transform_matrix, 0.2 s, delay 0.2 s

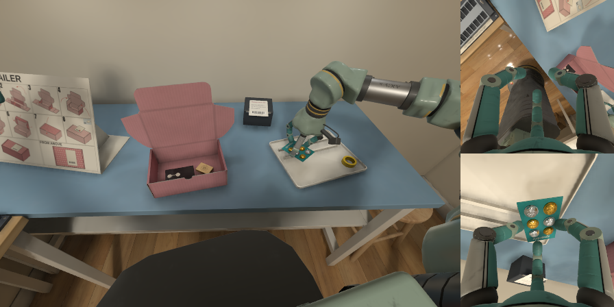R 496 -360 72, 17 2 -99, 21 98 6, 47, tips 0 -33 146, 34 21 147, -19 12 143. L 460 297 344, 17 0 -99, 92 -34 16, 44, tips 0 30 147, 25 -15 147, -26 -15 147. Base. Head -15 46. Camera 103 -22 512, 67 -18 -72, -26 -97 0
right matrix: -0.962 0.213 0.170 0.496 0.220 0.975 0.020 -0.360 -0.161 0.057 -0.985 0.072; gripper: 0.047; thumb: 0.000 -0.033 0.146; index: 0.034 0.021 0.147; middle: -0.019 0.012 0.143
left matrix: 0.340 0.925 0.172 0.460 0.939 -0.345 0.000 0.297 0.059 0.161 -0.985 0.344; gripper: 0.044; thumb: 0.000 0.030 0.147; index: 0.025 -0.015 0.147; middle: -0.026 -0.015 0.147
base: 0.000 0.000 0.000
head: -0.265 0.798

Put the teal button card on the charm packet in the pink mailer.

right matrix: -0.984 0.075 0.160 0.492 0.081 0.996 0.027 -0.336 -0.157 0.039 -0.987 0.090; gripper: 0.033; thumb: 0.000 -0.025 0.144; index: 0.024 0.011 0.144; middle: -0.019 0.011 0.143
left index: 0.026 -0.015 0.147; middle: -0.027 -0.015 0.147
